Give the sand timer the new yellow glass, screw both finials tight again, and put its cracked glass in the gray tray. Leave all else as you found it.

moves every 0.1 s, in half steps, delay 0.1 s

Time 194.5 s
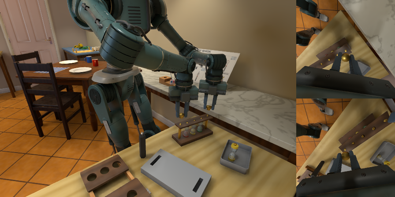C524 R533591399500600501600500503024e484512346 L570591415500600500595500470024e556537489

R499530502 L499530502
R499520502 L499522502
R500514500 L500514500
R500512500 L500510500
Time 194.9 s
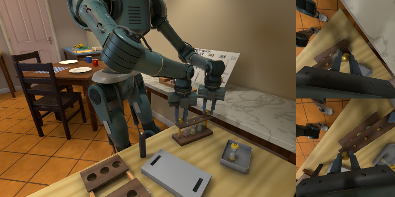C524 R532596399500600501600499503024e484515348 L570596415500600500595500470024e555538489

R500510500 L500510500
hold
R500502503
hold
hold
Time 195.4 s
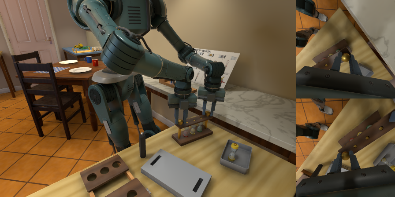C524 R532597399500600500600500503024e484515348 L570597415500600500595500470024e555539489

R500502503500544500500 L498502499500544500500
R500502503501588498500 L498504499500590500500
R500502503501610498500 L500504500500610503500
R500502503501612498500 L500504500500612503500
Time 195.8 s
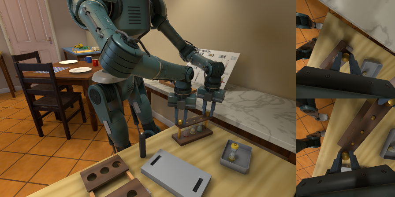C524 R532597399500600500589500455024e482519349 L570597415500600500569500427024e558535489

R499502502501612498500 L500504500500612500500
R499502502501612496500e482524507 L500504500502612501500
R499502502501614496500 L500504500502612501500
R498502503500612497500 L500504500502612501500
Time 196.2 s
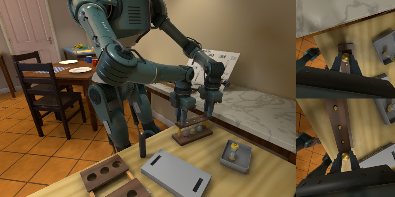C524 R533597399500600500529500404024e478524350 L570597415501600500495500400024e563531489

R498502503501612498500 L500504500502612501500
R498502503501612498500 L500504500502612501500
R498504503501612498500 L500504500502612501500
R498504503501614498500 L500504500502612501500
